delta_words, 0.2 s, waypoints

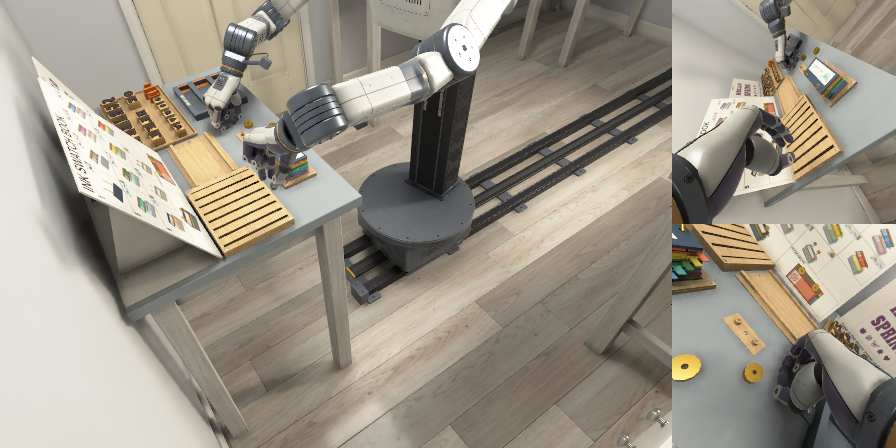R -329 671 1015, -3 100 -4, -60 -4 -80, 3, tips 17 33 106, 18 59 108, 7 43 69, -9 40 61, -21 40 55. L -154 528 629, -31 95 -8, 53 11 -84, 13, tips 15 -33 125, 24 -60 125, 7 -61 126, -10 -40 66, -21 -39 60. Base. Camera 1467, -5 72 69, 100 6 0

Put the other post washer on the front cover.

R up 1 close 3t500502499i501496498m500500498r500501498l500499499 L right 0 open 1t500500500r500500500l500500500 B500500500
